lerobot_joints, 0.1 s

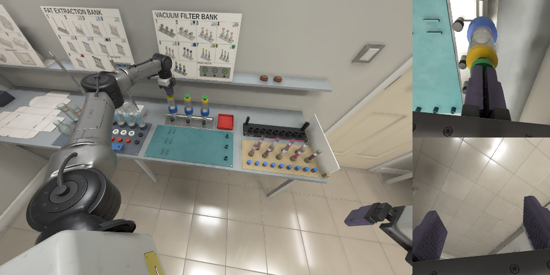R joints 105 37 -86 110 106 -98 74, 465 -137 1200, 0 0 -100, 0 -100 0, 94. L joints 81 79 -89 54 94 -82 -78, 421 761 1006, 0 -1 -100, 80 61 0, 3. Torso joints 378. Head 55 54. Camera 202 60 1517, 33 48 -81, 82 -57 0
{"right_j1.pos": 104.8, "right_j2.pos": 37.5, "right_j3.pos": -86.0, "right_j4.pos": 109.7, "right_j5.pos": 105.5, "right_j6.pos": -98.1, "right_j7.pos": 73.7, "right_grip.pos": 100, "left_j1.pos": 80.7, "left_j2.pos": 78.9, "left_j3.pos": -89.0, "left_j4.pos": 53.9, "left_j5.pos": 93.8, "left_j6.pos": -82.3, "left_j7.pos": -78.1, "left_grip.pos": 3, "t1.pos": 377.6, "pan.pos": 55.4, "tilt.pos": 54.4}

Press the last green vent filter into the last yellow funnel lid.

{"right_j1.pos": 104.8, "right_j2.pos": 37.6, "right_j3.pos": -86.0, "right_j4.pos": 109.7, "right_j5.pos": 105.6, "right_j6.pos": -98.2, "right_j7.pos": 73.6, "right_grip.pos": 100, "left_j1.pos": 79.9, "left_j2.pos": 79.0, "left_j3.pos": -89.1, "left_j4.pos": 54.2, "left_j5.pos": 94.2, "left_j6.pos": -81.5, "left_j7.pos": -77.9, "left_grip.pos": 0, "t1.pos": 377.2, "pan.pos": 55.3, "tilt.pos": 54.4}
